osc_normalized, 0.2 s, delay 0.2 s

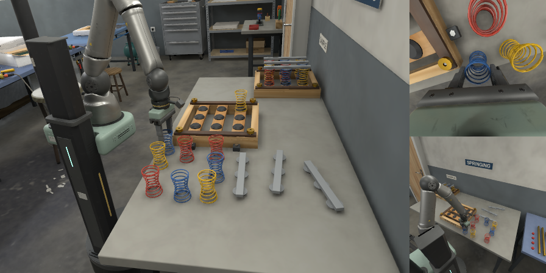R 21 -315 78, 0 0 -100, -100 0 0, 57. Base. Camera -841 -911 628, 79 39 -48, 41 -91 -6

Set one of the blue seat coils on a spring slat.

[0.000, 0.000, 0.044, 0.000, 0.000, 0.000, 0.15, 0.000, 0.000, 0.000]
